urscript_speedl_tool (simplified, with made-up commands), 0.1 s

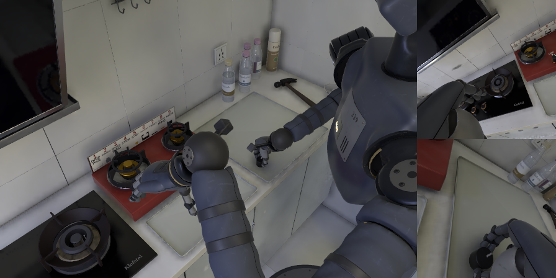R 178 996 966, 0 100 0, -29 0 96, 33, tips 15 23 124, 24 71 125, 7 71 125, -10 40 66, -21 39 59. L -100 591 462, 0 100 0, 88 0 -48, 96, tips 15 12 123, 21 -106 124, 4 -106 125, -13 -107 122, -28 -104 102. Base. Camera 1026, -2 67 74, 100 3 0

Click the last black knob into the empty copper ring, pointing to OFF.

right: speedl(in_tool([0.000, 0.000, 0.000, 0.00, 0.00, 0.00]), a=5)
right: rq_move(212)
right: set_thumb([0.000, -0.048, -0.005])
right: set_index([0.000, 0.000, 0.000])
right: set_middle([0.000, -0.011, 0.000])
right: set_ring([0.000, 0.000, 0.000])
right: set_little([0.000, 0.000, 0.000])
left: speedl(in_tool([0.000, 0.000, 0.000, 0.00, 0.00, 0.00]), a=5)
left: rq_move(0)
left: set_thumb([0.000, 0.000, 0.000])
left: set_index([0.000, 0.000, 0.000])
left: set_middle([0.000, 0.000, 0.000])
left: set_ring([0.000, 0.000, 0.000])
left: set_little([0.000, 0.000, 0.000])
set_base([0.000, 0.000, 0.00])
